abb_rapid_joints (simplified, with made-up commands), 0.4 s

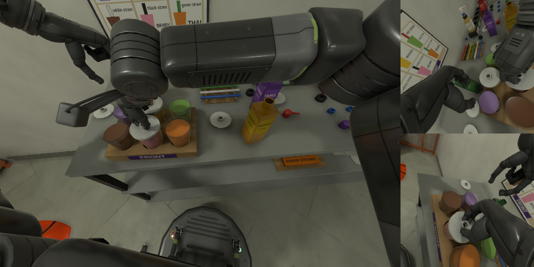R joints 120 -5 -87 98 81 -63 50, 366 225 140, 0 0 -100, 51 86 0, 16, tips 15 30 124, 24 61 125, 6 62 125, -10 42 56, -22 41 51. L joints 93 71 -43 106 101 -91 -3, 458 329 220, 0 0 -100, -77 64 0, 37, tips 15 -20 124, 24 -73 125, 7 -73 125, -10 -40 66, -22 -39 59. Torso joints 162. Base. Head 10 45. Camera 168 17 428, 54 12 -83, 17 -98 -3
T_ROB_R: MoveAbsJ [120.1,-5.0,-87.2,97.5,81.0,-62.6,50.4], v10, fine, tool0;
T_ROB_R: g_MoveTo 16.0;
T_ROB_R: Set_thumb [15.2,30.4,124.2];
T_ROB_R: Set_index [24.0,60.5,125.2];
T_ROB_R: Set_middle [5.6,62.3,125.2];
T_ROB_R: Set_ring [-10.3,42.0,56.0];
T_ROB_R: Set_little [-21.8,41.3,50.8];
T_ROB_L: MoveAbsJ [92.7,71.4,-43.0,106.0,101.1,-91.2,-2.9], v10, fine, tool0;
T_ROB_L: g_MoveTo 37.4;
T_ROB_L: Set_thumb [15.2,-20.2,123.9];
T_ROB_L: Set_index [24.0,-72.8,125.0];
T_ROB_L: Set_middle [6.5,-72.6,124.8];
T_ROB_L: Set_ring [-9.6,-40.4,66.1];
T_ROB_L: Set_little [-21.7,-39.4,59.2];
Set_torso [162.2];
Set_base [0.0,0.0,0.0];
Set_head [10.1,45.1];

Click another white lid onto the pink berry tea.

T_ROB_R: MoveAbsJ [120.2,-5.0,-87.2,97.4,81.1,-62.6,50.3], v10, fine, tool0;
T_ROB_R: g_MoveTo 1.3;
T_ROB_R: Set_thumb [17.0,47.4,119.1];
T_ROB_R: Set_index [22.2,51.8,122.7];
T_ROB_R: Set_middle [5.5,54.4,122.0];
T_ROB_R: Set_ring [-10.5,42.2,55.8];
T_ROB_R: Set_little [-21.4,41.3,50.7];
T_ROB_L: MoveAbsJ [92.6,71.5,-43.0,106.0,101.1,-91.1,-2.9], v10, fine, tool0;
T_ROB_L: g_MoveTo 37.6;
T_ROB_L: Set_thumb [15.3,-20.3,123.9];
T_ROB_L: Set_index [24.2,-73.3,125.0];
T_ROB_L: Set_middle [6.6,-73.3,124.8];
T_ROB_L: Set_ring [-9.7,-40.4,66.3];
T_ROB_L: Set_little [-21.5,-39.4,59.2];
Set_base [0.0,-0.1,0.0];
Set_head [10.0,45.1];
